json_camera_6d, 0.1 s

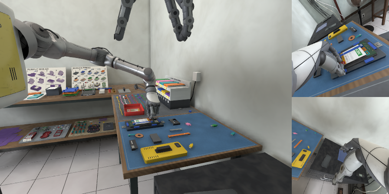R 9 -123 292, 1 97 25, 100 -2 4, 104, tips 9 -10 133, 25 112 135, 7 113 135, -11 113 131. L 24 120 860, -9 98 19, -31 -21 93, 0, tips 18 -39 123, 19 -63 124, 7 -48 72, -11 -45 63. Base. Camera 364, -2 -97 -25
{"right": {"position": [0.009, -0.123, 0.292], "rotation": [-0.041, -0.251, 0.967, 0.999, -0.025, 0.036], "gripper": 0.104, "thumb": [0.009, -0.010, 0.133], "index": [0.025, 0.112, 0.135], "middle": [0.007, 0.113, 0.135], "ring": [-0.011, 0.113, 0.131]}, "left": {"position": [0.024, 0.120, 0.860], "rotation": [-0.946, -0.019, -0.325, -0.313, -0.212, 0.926], "gripper": 0.000, "thumb": [0.018, -0.039, 0.123], "index": [0.019, -0.063, 0.124], "middle": [0.007, -0.048, 0.072], "ring": [-0.011, -0.045, 0.063]}, "base": [0.000, 0.000, 0.000]}

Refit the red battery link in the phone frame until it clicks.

{"right": {"position": [0.010, -0.123, 0.292], "rotation": [-0.041, -0.252, 0.967, 0.999, -0.025, 0.036], "gripper": 0.104, "thumb": [0.009, -0.010, 0.133], "index": [0.025, 0.112, 0.135], "middle": [0.007, 0.113, 0.135], "ring": [-0.011, 0.113, 0.131]}, "left": {"position": [0.024, 0.120, 0.860], "rotation": [-0.946, -0.019, -0.324, -0.313, -0.212, 0.926], "gripper": 0.001, "thumb": [0.018, -0.038, 0.123], "index": [0.019, -0.064, 0.124], "middle": [0.007, -0.048, 0.072], "ring": [-0.011, -0.045, 0.063]}, "base": [0.000, 0.000, 0.000]}
